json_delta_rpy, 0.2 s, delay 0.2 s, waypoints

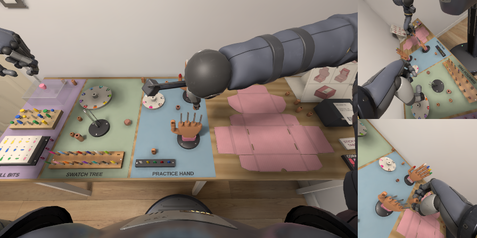R 417 -53 240, 2 -15 -99, 100 6 1, 10, tips 15 34 125, 23 60 125, 6 59 125, -10 42 59, -22 40 54. L 440 410 323, 0 0 -100, -9 100 0, 14, tips 17 -26 106, 17 -68 108, 7 -44 74, -10 -40 66, -21 -39 60. Base. Head 0 56. Camera 121 1 590, 56 0 -83, 0 -100 0

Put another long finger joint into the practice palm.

{"right": {"position": {"x": -5.1, "y": 0.0, "z": -5.8}, "rotation": {"roll": -0.5, "pitch": 0.4, "yaw": -2.8}, "grip": 0.00, "thumb": {"thumb_x": 0.4, "thumb_y": 5.9, "thumb_z": -1.5}, "index": {"index_x": -0.2, "index_y": -3.0, "index_z": -1.0}, "middle": {"middle_x": 0.0, "middle_y": -2.7, "middle_z": -1.0}, "ring": {"ring_x": -0.1, "ring_y": -0.3, "ring_z": 0.4}, "little": {"little_x": 0.1, "little_y": 0.0, "little_z": 1.6}}, "left": {"position": {"x": 0.4, "y": -1.2, "z": 0.8}, "rotation": {"roll": 0.2, "pitch": -0.2, "yaw": -0.2}, "grip": 0.16, "thumb": {"thumb_x": 0.9, "thumb_y": 0.1, "thumb_z": 0.0}, "index": {"index_x": 0.0, "index_y": 0.0, "index_z": -0.1}, "middle": {"middle_x": 0.0, "middle_y": 0.0, "middle_z": 0.1}, "ring": {"ring_x": 0.0, "ring_y": 0.0, "ring_z": -0.1}, "little": {"little_x": 0.3, "little_y": 0.1, "little_z": 0.1}}}
